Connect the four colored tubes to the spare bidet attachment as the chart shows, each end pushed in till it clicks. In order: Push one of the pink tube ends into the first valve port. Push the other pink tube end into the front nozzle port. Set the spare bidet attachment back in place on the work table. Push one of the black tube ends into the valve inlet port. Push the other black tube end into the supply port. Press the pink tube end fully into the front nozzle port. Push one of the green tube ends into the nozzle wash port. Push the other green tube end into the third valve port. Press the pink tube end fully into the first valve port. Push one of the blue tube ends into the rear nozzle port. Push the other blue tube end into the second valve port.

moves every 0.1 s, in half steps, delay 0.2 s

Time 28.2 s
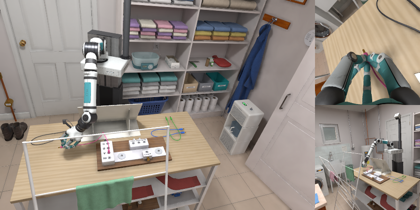C535 R388754479443579479575561526009t500489645i510497645m510509646r491509646l490496645e415627560

R544470511508502470500
R560470514510502467500
R575472517510502465500
R585472520511504463500
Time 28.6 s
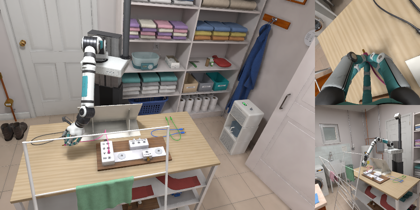C535 R396748481458590484585545528009t500489645i510497645m510509646r491509646l490496645e414619563

R593474521511504463500
R597478522510502465500
R599480523510502465500
R597482524511502466500
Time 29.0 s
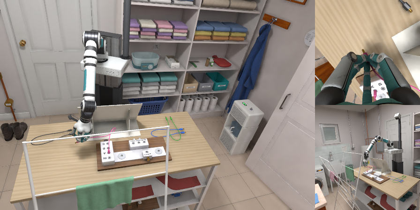C535 R415743485482598491594519528009t500489645i510497645m510509646r491509646l490496645e416613566

R599484523510502467500
R599488523508502466500
R599490523510502465500
R599490523510502465500
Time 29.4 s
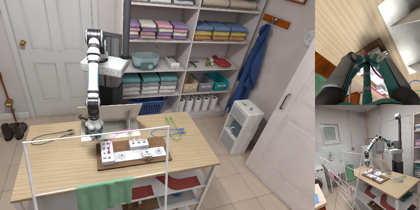C535 R437740490506600498596495528009t500489645i510497645m510509646r491509646l490496645e419611568

R599492523510502465500
R599496523510502465500
R596500523511502463500
R591504522511504463500
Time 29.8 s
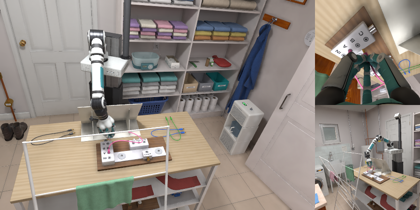C535 R459739494530595504592470525009t500489645i510497645m510509646r491509646l490496645e423613567

R581508519511504463500
R572512518509502462500
R559522518509502462500
R547530514510502465500
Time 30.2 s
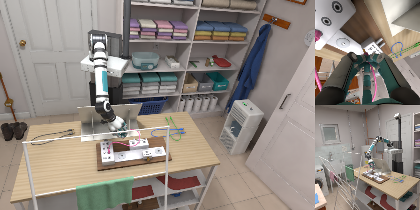C535 R478740498553584510582446520009t500489645i510497645m510509646r491509646l490496645e425620565

R528534509509502469500
R512530507505502476500
R504518505503502487500
hold
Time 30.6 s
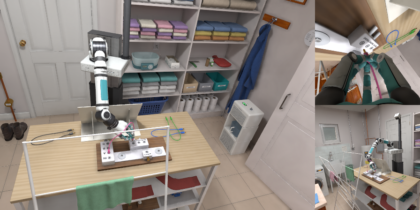C535 R488746500571569514567427515009t500489645i510497645m510509646r491509646l490496645e425631561

hold
hold
hold
hold
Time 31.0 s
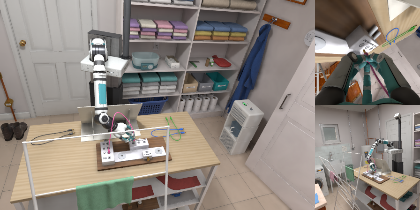C535 R488747500574566514565425514009t500489645i510497645m510509646r491509646l490496645e425632561

hold
hold
hold
R496502505501500506500
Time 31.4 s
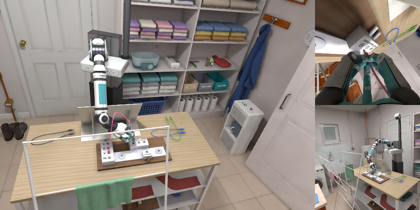C535 R488747500574566514565425514009t500489645i510497645m510509646r491509646l490496645e425632561

R495508506499500512500
R498510506
R499508504499500504500
R498510503
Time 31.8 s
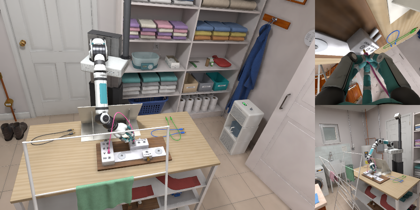C535 R488749501570570514568428514009t500489645i510497645m510509646r491509646l490496645e426632561

R499510502
R499510502
R499508502
R498506503500500507500
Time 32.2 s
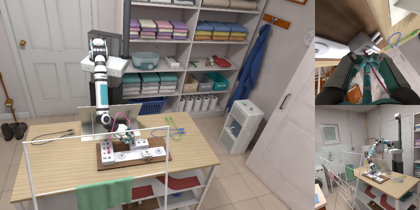C535 R488751500570570514569429514009t500489645i510497645m510509646r491509646l490496645e426634561

R498504503496500515500
R500504503495500519500
R502506504495500519500
R498510506497500513500
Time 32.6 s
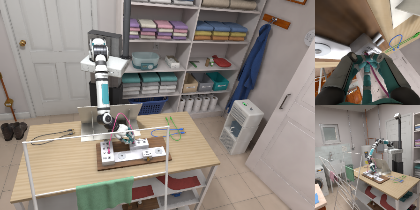C535 R488753500562577512576436516009t500489645i510497645m510510646r491509646l490496645e428632562

R497518508
R495524506
R495526506m494494496l504501498
hold
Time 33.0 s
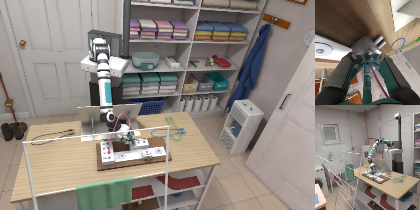C535 R487755500560579511577439516011t500489645i510498645m510512646r491511647l490497644e429632562

R497516508
Rr506492495
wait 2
R501510506t500498500i501499499m497496497r503496497l500499500
R502504504t500491501i509496501m502503499r498503498l492496501
R500504503t500486502i513494502m505507500r495508500l487495502
